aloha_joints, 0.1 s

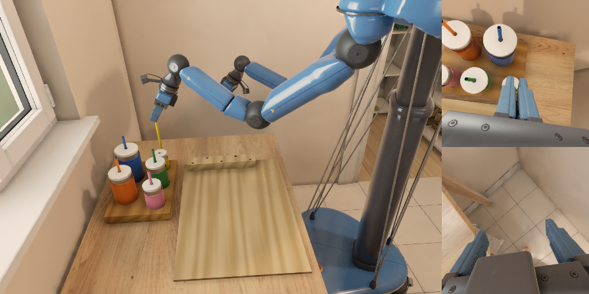R joints 0 21 93 0 -85 8, 660 -215 884, 49 0 -87, -12 -99 -6, 94. L joints 0 43 82 -11 -96 -162, 740 260 1023, 47 19 -86, 37 -93 0, 8. Torso joints 644. Base. Camera 95 1162 1587, 33 -77 -55, -93 -36 -5
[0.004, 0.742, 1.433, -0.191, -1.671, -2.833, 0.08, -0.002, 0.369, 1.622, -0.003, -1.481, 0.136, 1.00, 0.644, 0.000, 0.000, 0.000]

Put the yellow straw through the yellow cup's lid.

[0.007, 0.747, 1.399, -0.190, -1.636, -2.830, 0.00, -0.002, 0.370, 1.622, -0.003, -1.482, 0.136, 1.00, 0.644, 0.000, 0.000, 0.000]
